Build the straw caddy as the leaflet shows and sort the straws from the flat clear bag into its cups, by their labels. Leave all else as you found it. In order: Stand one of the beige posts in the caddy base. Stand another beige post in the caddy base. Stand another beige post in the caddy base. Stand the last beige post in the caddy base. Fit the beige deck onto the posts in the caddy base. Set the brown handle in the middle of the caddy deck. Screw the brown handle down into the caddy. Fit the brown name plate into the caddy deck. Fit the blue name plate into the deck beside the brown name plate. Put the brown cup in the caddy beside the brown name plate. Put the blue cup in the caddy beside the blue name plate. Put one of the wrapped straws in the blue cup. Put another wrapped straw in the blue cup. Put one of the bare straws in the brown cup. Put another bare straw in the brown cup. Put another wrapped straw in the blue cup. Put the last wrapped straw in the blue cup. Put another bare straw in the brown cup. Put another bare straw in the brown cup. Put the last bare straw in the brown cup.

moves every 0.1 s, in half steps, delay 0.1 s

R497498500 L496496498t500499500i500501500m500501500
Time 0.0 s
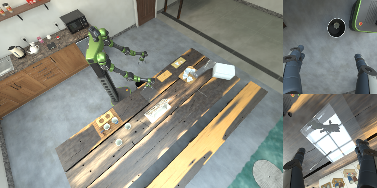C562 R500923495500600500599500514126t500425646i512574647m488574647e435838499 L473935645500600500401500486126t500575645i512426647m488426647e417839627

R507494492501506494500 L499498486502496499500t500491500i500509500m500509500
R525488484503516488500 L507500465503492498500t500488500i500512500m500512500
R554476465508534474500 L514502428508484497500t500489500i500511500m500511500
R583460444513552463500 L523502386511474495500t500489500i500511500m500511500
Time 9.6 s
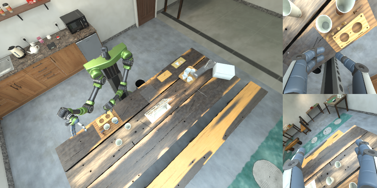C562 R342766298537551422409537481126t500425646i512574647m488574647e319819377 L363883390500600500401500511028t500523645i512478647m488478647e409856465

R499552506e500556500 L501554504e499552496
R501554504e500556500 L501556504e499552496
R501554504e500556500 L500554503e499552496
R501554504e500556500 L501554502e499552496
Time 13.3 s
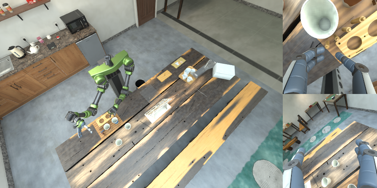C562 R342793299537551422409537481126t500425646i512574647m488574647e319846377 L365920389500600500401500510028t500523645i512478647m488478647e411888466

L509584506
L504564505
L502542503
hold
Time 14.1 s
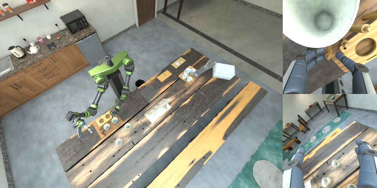C562 R342793299537551422409537481126t500425646i512574647m488574647e319846377 L367938390500600500401500511028t500523645i512478647m488478647e413892470

Lt500495500i500506500m500506500
Lt500495500i500506500m500506500
Lt500495500i500506500m500506500
Lt500495500i500506500m500506500
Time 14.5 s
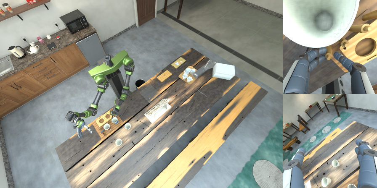C562 R342793299537551422409537481126t500425646i512574647m488574647e319846377 L367939390500600500401500511016t500517645i512484647m488484647e413892470

Lt500495500i500506500m500506500
Lt500499499i500502499m500502499
Lt500490495i500507496m500508496
Lt500481490i500513493m500515492
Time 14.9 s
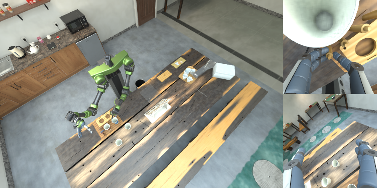C562 R342793299537551422409537481126t500425646i512574647m488574647e319846377 L367938390500600500401500511010t500515646i512489648m488488648e413892470

Lt500476488i500518492m500519491
Li500517492
Lt500479489
hold
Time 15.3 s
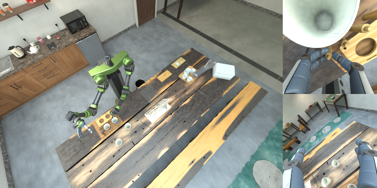C562 R342793299537551422409537481126t500425646i512574647m488574647e319846377 L367939390500600500401500511006t500512644i512490646m488489646e413892470

hold
L501480502
L507462500499498498500
L535434484495496496500
L570418466491494494500
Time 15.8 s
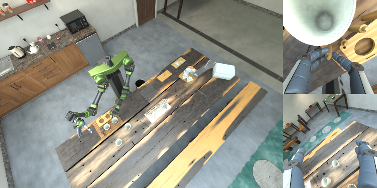C562 R342793298537551422409537481126t500425646i512574647m488574647e319846377 L367935389500600499401500511006t500512644i512490646m488489646e413891469

L605406453487490492500
L625404448486488491500
L641406449485486489500
L648410451483486487500
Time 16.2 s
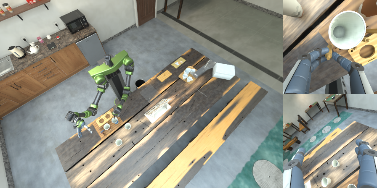C562 R342793299537551422409537481126t500425646i512574647m488574647e319846377 L381923383503600494400504506006t500512644i512490646m488489646e418890466

L651414456482488486500
L654416459479488485500
L656422463477488485500
L660426465477490485500
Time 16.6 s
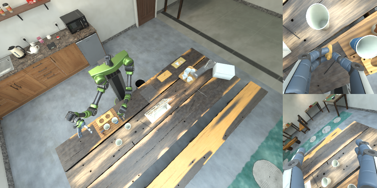C562 R342793299537551422409537481126t500425646i512574647m488574647e319846377 L408907373512598483401512497006t500512644i512490646m488489646e426887462

L662432464474492484500
L663436462471494484500t500480490m500519491
L663444462469496481500
L666450463466500480500
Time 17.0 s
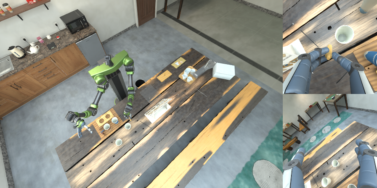C562 R342793299537551422409537481126t500425646i512574647m488574647e319846377 L434897366520593469402518491006t500512644i512490646m488489646e436885460

L668458462465504476500
L670462462464508474500
L670466462463510470500
L671470466462512466500
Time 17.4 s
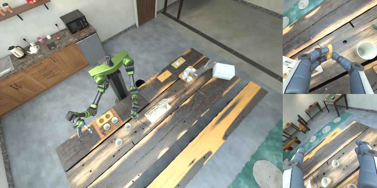C562 R342793299537551422409537481126t500425646i512574647m488574647e319846377 L461890359530582452405528489006t500512644i512490646m488489646e447884460

L672474471464516462500
L674476477467518458500
L675478486469520454500
L677478495472520448500
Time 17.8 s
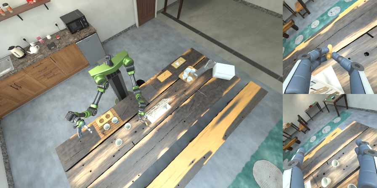C562 R342793299537551422409537481126t500425646i512574647m488574647e319846377 L489885353540564434411545489006t500512644i512490646m488489646e457884463

L678480506479522444500
L678480516484522440500
L677482532491522440500
L673484544498522440500
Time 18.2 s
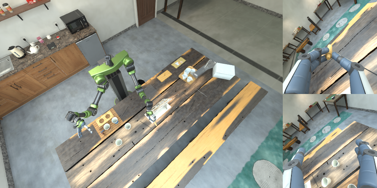C562 R342793299537551422409537481126t500425646i512574647m488574647e319846377 L518882352547541422428569493006t500512644i512490646m488489646e468884467

L669486562506522441500
L665488573513522443500
L658490587518520447500
L654490598522520452500
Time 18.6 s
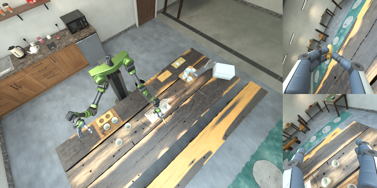C562 R342793299537551422409537481126t500425646i512574647m488574647e319846377 L542880360549529418450586501006t500512644i512490646m488489646e478882471

L645492610524516458500
L639492619526514464500
L630496628526512468500
L625496634526512471500
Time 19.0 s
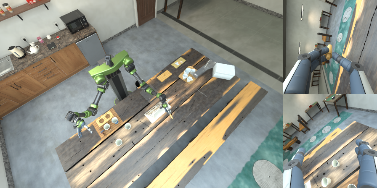C562 R342793299537551422409537481126t500425646i512574647m488574647e319846377 L569879378547528416476595518006t500512644i512490646m488489646e489879478

L618498641526512474500
L606502638522512476500
L576502603515508484500t500481491i500518492m500520490
hold
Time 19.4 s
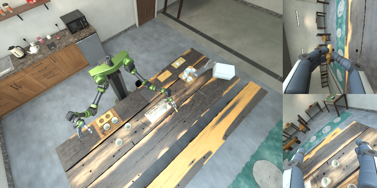C562 R342793299537551422409537481126t500425646i512574647m488574647e319846377 L588879399545532417492594532006t500512644i512490646m488489646e498877486

hold
L502498506
hold
hold
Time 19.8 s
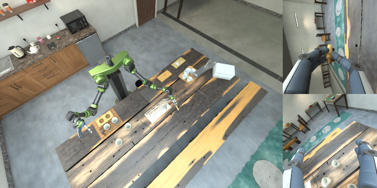C562 R342793298537551422409537481126t500425646i512574647m488574647e319846377 L591879403545533417494594534006t500512644i512490646m488489646e501877489

L531504552506504491500
L560508600513510483500
L582514643517514475500
L584518659518518474500
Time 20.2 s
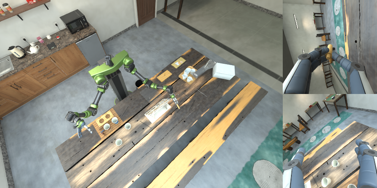C562 R342793298537551423409537481126t500425646i512574647m488574647e319846377 L596880412545534417500593538005t500512644i512490646m488490646e502877492

L577522667522520472500
L571524668523520471500
L562524670526520471500
L555524673529520472500
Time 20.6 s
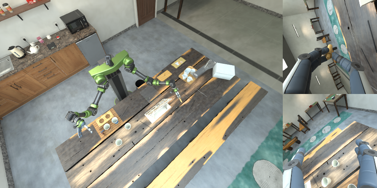C562 R343793299537551422409537481126t500425646i512574647m488574647e319846377 L608883434541536416517587546005t500512644i512490646m488490646e507879504

L546524675533520474500
L538524678535518477500
L531522678537516480500
L524520678540516483500
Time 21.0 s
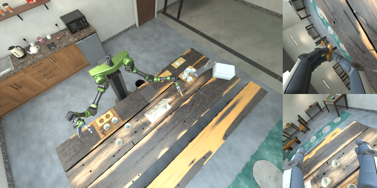C562 R343793299537551422409537481126t500425646i512574647m488574647e319846377 L616887462538544418535575556005t500512644i512490646m488490646e510880516

L517518679541516488500
L509516679542514489500
L501514680542512494500
L495512680543510498500
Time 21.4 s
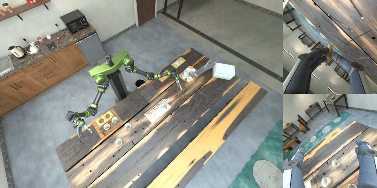C562 R343793299537551422409537481126t500425646i512574647m488574647e319846377 L620891490535558426546558567005t500512644i512490646m488490646e512880527

L487510678541510502500
L481508677541508505500
L474508678540508508500
L468508677541508509500
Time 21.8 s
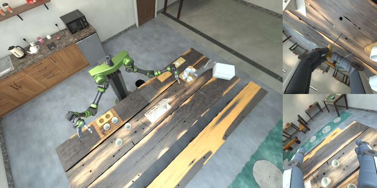C562 R343793299537551422409537481126t500425646i512574647m488574647e319846377 L619893519531574440551541576005t500512644i512490646m488490646e513879537

L462512674541508512500
L458516672539508513500
L454522670538508514500i500519491m500518491
L452530669536508516500
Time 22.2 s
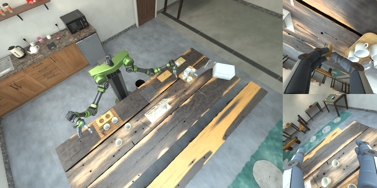C562 R343792299537551422409537481126t500425646i512574647m488574647e319846377 L614895548524587457553526581005t500512644i512490646m488490646e513878546

L450540665535510517500
L448550662535512517500
L447562658533514515500
L445572652533516515500
